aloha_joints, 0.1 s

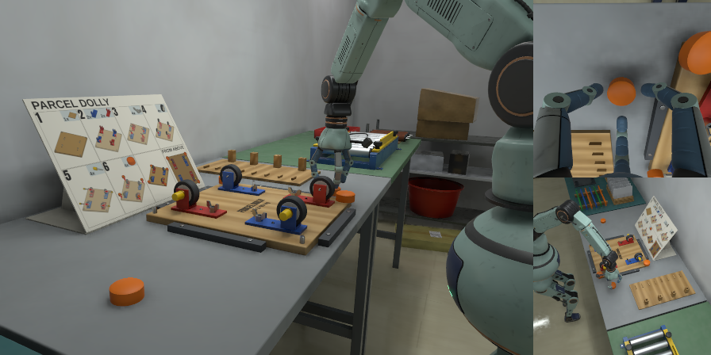R joints 42 43 92 9 40 -108, 387 -372 842, 0 0 -100, 50 86 0, 62, tips 0 -39 147, 34 20 147, -34 19 147. Torso joints 273. Base. Camera 85 692 1114, 42 -88 -24, -90 -44 2
[0.735, 0.748, 1.602, 0.151, 0.692, -1.888, 0.44, 0.000, -0.039, 0.147, 0.034, 0.020, 0.147, -0.034, 0.019, 0.147, 0.273, 0.000, 0.000, 0.000]

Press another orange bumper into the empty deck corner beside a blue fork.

[0.734, 0.773, 1.603, 0.156, 0.666, -1.894, 0.37, 0.000, -0.034, 0.147, 0.030, 0.017, 0.147, -0.029, 0.017, 0.147, 0.273, 0.000, 0.000, 0.000]
